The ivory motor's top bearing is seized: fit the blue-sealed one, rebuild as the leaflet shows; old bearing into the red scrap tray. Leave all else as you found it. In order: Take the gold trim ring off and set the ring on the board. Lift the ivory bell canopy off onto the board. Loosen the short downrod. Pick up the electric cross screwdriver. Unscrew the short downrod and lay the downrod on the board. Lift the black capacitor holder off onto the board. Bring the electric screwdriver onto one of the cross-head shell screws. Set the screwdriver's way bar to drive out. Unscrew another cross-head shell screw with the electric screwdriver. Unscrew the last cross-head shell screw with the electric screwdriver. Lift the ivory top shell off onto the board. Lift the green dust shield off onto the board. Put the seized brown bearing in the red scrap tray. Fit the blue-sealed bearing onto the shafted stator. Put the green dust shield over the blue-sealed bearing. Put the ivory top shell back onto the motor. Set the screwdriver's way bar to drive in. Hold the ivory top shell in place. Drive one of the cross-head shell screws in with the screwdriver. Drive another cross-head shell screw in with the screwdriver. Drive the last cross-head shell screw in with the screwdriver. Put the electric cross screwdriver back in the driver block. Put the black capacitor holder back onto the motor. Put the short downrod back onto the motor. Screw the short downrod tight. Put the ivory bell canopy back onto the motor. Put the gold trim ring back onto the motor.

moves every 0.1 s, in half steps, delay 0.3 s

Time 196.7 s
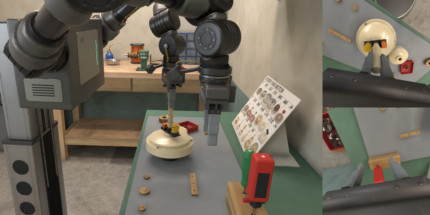C518 R527565394500600500504500600064e472483369 L508578490500600499485501599018e497468539

L501502502500500500511
hold
hold
hold
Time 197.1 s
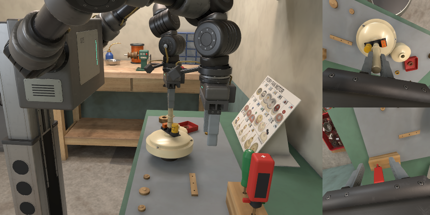C518 R527565394500600500504500600064e472483369 L508578490500600500490500600018e497468539

L500500500500474500500
L500500500500430500500
L500500500500396500500
L500500500500384500500
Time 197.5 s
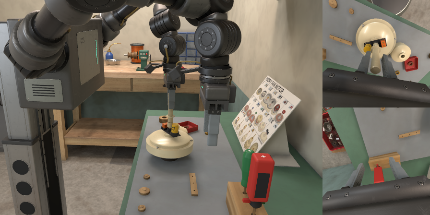C518 R527565395500600500504500600064e472483369 L508579490500600500489500599029e497468539

L500500500500384500500
L500500500500380500500
L498498501500382500500e512514510
L498500501500382500500
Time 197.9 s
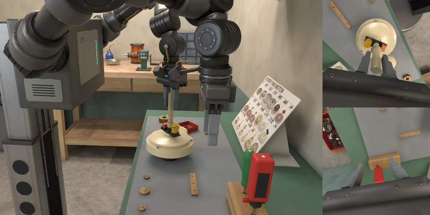C518 R527565395500600500504500600064e472483369 L508579490500600500420500560029e501472542

L498500501500382500500
L500500500500382500500
L503500501500382500500e510516506
L500500500500382500500
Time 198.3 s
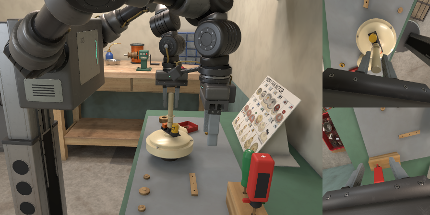C518 R527565394500600500504500600064e472483369 L508579490500600500400500491029e503475544

L498500501500382500500
L498500501500384500500
L500500500500384500500e511516504
L500500500500382500500
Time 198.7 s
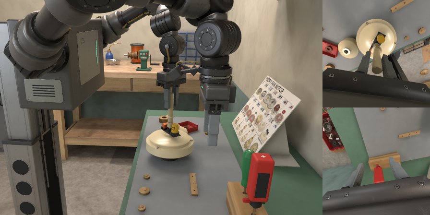C518 R527565394500600500504500600064e472484370 L508579490500600500440500420029e506478546

L500500500500384500500
L500500500500384500500e508518503
L500500500500382500500
L500500500500382500500
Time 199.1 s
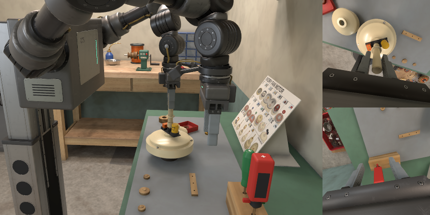C518 R527565394500600500504500600064e472483369 L508579490500600500529500404029e509483547

L500500500500384500500e508516503
L500500500500384500500
L500500500500382500500e505512502
L498500501500380500500e499496498
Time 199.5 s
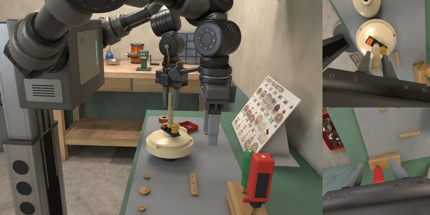C518 R527565394500600500504500600064e472484370 L508579490501600500585499448029e511486548

L498500501498382501500
L498500501500382500500e503504501
L500500500501408502500
L500500500500452500500
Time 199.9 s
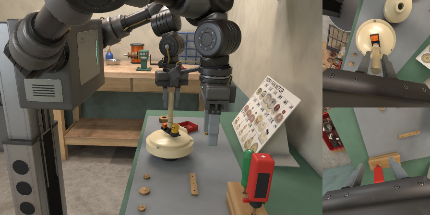C518 R527565395500600500504500600064e472483370 L508579490501600500596499529029e511488548

L500500500
hold
L500498500500500500480
hold
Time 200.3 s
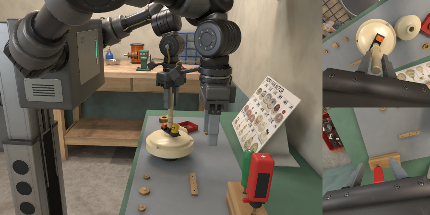C518 R527565394500600500504500600064e472483369 L508579490500600500568500573029e512489548

hold
hold
hold
hold
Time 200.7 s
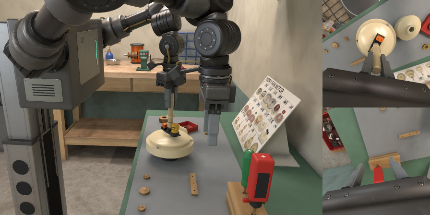C518 R527565395500600500504500600064e472483369 L508579490500600500568500573019e512489548

L501500502500526500500
L501500502500570500500
L498500501500602500500e491482496
L498500501500616500500
L498500501502618499500
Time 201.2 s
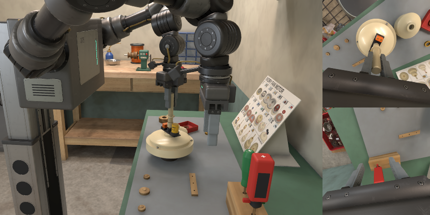C518 R527565394500600500504500600064e472483369 L508579490500600500577500564018e512489548

L500500500502618499500e489480492
L500500500500618500500
L501500502500616500500
L498500501500618500500e489480492
